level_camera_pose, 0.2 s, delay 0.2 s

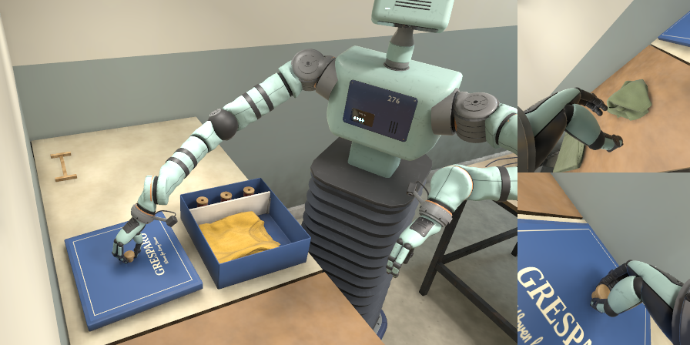R -276 878 878, 0 100 0, -78 0 -63, 13, tips 13 25 104, 18 52 105, 4 50 105. L 351 651 675, -10 99 -10, 69 14 71, 49, tips 12 -9 105, 18 -70 105, 3 -70 105. Base. Camera 923, 5 55 83, 100 -8 0
R431719469500600500422500437013t500500500i500500500m500500500 L588663419490599490569514571049t500500500i500500500m500500500 B500500500

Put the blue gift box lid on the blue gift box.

R431717469500600500423500437000t500512497i500492498m500496498
